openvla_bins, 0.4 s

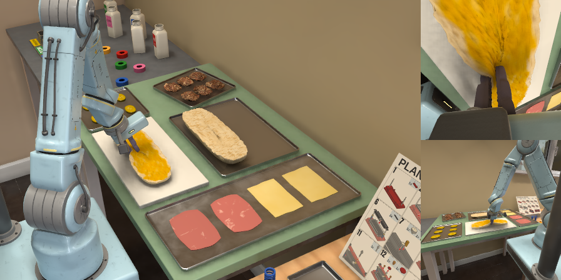R -220 28 1547, 34 69 64, 82 -55 16, 7. Base. Camera 1787, -4 -84 -55

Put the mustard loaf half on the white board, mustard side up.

125 142 135 128 128 128 164 128 128 128
